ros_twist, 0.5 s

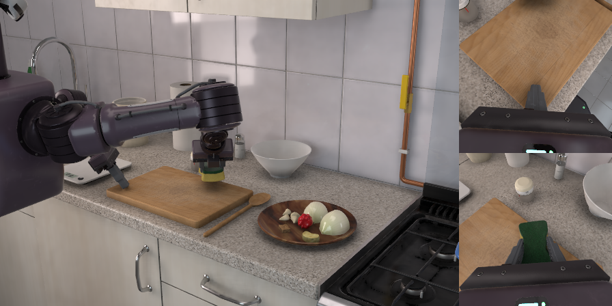R 598 -151 82, 47 44 -76, 69 -73 0, 45. L 436 49 37, 31 -41 -86, -80 -60 0, 0. Camera -578 -1154 668, 74 59 -33, 62 -79 -2

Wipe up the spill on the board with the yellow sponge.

right_twist: {linear: {x: 0.014, y: -0.003, z: 0.012}, angular: {x: 0.00, y: 0.00, z: 0.00}}
right_gripper: {position: 0.043}
left_twist: {linear: {x: 0.000, y: 0.000, z: 0.000}, angular: {x: 0.00, y: 0.00, z: 0.00}}
left_gripper: {position: 0.000}
